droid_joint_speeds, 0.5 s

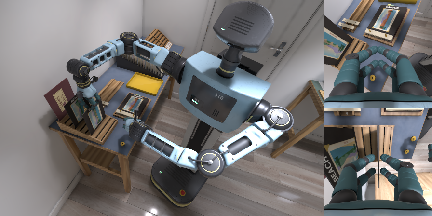R joints -46 90 45 101 -87 89 78, 400 -470 1015, -2 5 -100, -39 92 5, 11, tips 19 -14 131, 19 13 131, -19 13 131, -19 -13 131. L joints 65 -12 -93 68 -77 47 -160, 292 -293 939, -36 -66 -66, -75 63 -23, 0, tips 19 6 130, 19 -7 130, -19 -6 130, -19 7 131. Torso joints 754. Base. Camera 638 140 1667, -56 -39 -73, -66 74 11

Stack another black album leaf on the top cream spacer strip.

[0.00, -0.01, 0.00, 0.01, -0.01, 0.01, 0.01, 0.89, 0.000, 0.000, 0.000, 0.000, -0.009, -0.003, 0.000, -0.009, -0.003, 0.000, 0.006, -0.003, 0.00, 0.01, 0.00, 0.01, 0.00, -0.01, 0.01, 1.00, 0.000, 0.000, 0.000, 0.000, 0.000, 0.000, 0.000, 0.000, 0.000, 0.000, 0.000, 0.000, 0.001, 0.000, 0.000, 0.000]
